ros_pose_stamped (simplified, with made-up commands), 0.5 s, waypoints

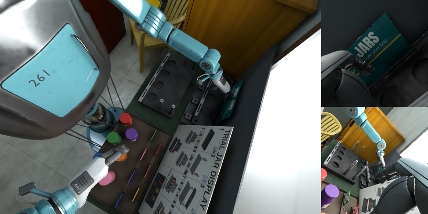R 319 -142 1088, 11 32 -94, 29 89 34, 96, tips 15 -12 123, 21 106 124, 4 106 125. L 577 352 924, 6 0 -100, -100 0 -6, 96, tips 15 12 123, 21 -104 125, 4 -106 125. Base. Camera 425 -88 1578, -10 35 -93, 89 45 7
right_pose: {position: {x: 0.3186, y: -0.1424, z: 1.0882}, orientation: {x: 0.154, y: 0.973, z: 0.171, w: 0.027}}
right_gripper: {position: 0.0960}
right_thumb: {thumb_x: 0.0150, thumb_y: -0.0119, thumb_z: 0.1231}
right_index: {index_x: 0.0212, index_y: 0.1056, index_z: 0.1242}
right_middle: {middle_x: 0.0041, middle_y: 0.1062, middle_z: 0.1253}
left_pose: {position: {x: 0.5772, y: 0.3521, z: 0.9242}, orientation: {x: -0.707, y: 0.706, z: -0.022, w: 0.023}}
left_gripper: {position: 0.0960}
left_thumb: {thumb_x: 0.0153, thumb_y: 0.0118, thumb_z: 0.1231}
left_index: {index_x: 0.0212, index_y: -0.1035, index_z: 0.1250}
left_middle: {middle_x: 0.0038, middle_y: -0.1062, middle_z: 0.1255}
base: {forward: 0.0000, left: 0.0000, turn_left: 0.000}

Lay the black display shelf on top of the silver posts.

left_pose: {position: {x: 0.5745, y: 0.3517, z: 0.9025}, orientation: {x: -0.707, y: 0.706, z: -0.022, w: 0.023}}
left_thumb: {thumb_x: 0.0153, thumb_y: 0.0122, thumb_z: 0.1234}
left_index: {index_x: 0.0212, index_y: -0.1055, index_z: 0.1242}
left_middle: {middle_x: 0.0038, middle_y: -0.1064, middle_z: 0.1255}
